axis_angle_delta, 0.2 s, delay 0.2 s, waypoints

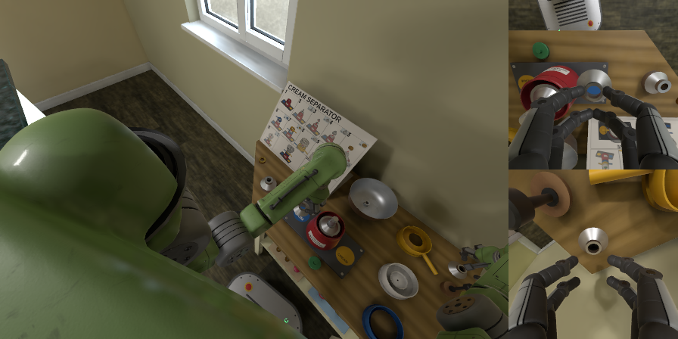R 640 -491 827, 24 -24 -94, 70 71 0, 42, tips 18 -29 147, 18 29 147, -18 29 147, -18 -29 147. L 442 80 928, 0 1 -100, 23 97 1, 24, tips 18 20 146, 18 -20 146, -18 -6 142, -18 6 142. Base. Camera 90 42 1586, 44 34 -83, 61 -79 0

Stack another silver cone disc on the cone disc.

right position: 0.0 -0.1 0.0; gripper: 4.3; thumb: 0.0 0.0 0.0; index: 0.0 0.0 0.0; middle: 0.0 0.0 0.0; ring: 0.0 0.0 0.0
left position: 1.5 -7.2 5.2; rotation: -0.60 0.13 -0.79 0.7; gripper: 0.9; thumb: 0.0 -1.5 -0.5; index: 0.0 1.9 -0.8; middle: 0.0 0.6 -0.3; ring: 0.0 -0.6 -0.3
base: 0.0 0.0 0.0
